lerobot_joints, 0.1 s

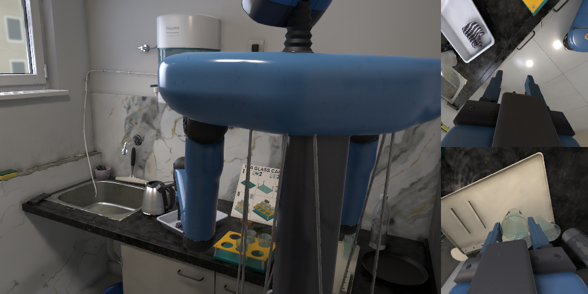R joints 25 13 89 5 -100 -69, 492 -390 124, 7 6 -100, 71 -71 1, 56. L joints 7 5 116 0 -104 -99, 504 269 226, 29 4 -95, -96 4 -29, 50. Torso joints 817. Base. Camera -789 300 810, 96 -14 -23, -14 -99 2
{"right_j1.pos": 25.2, "right_j2.pos": 13.5, "right_j3.pos": 88.7, "right_j4.pos": 4.7, "right_j5.pos": -100.0, "right_j6.pos": -69.5, "right_grip.pos": 60, "left_j1.pos": 7.1, "left_j2.pos": 5.4, "left_j3.pos": 116.4, "left_j4.pos": -0.1, "left_j5.pos": -104.5, "left_j6.pos": -99.0, "left_grip.pos": 53, "t1.pos": 816.6, "forward.pos": 0.0, "left.pos": 0.0, "turn_left.pos": 0.0}

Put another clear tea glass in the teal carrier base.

{"right_j1.pos": 24.8, "right_j2.pos": 14.9, "right_j3.pos": 95.3, "right_j4.pos": 4.9, "right_j5.pos": -108.2, "right_j6.pos": -68.4, "right_grip.pos": 54, "left_j1.pos": 7.1, "left_j2.pos": 5.4, "left_j3.pos": 116.4, "left_j4.pos": -0.1, "left_j5.pos": -104.5, "left_j6.pos": -99.0, "left_grip.pos": 53, "t1.pos": 816.6, "forward.pos": 0.1, "left.pos": -0.1, "turn_left.pos": 0.0}
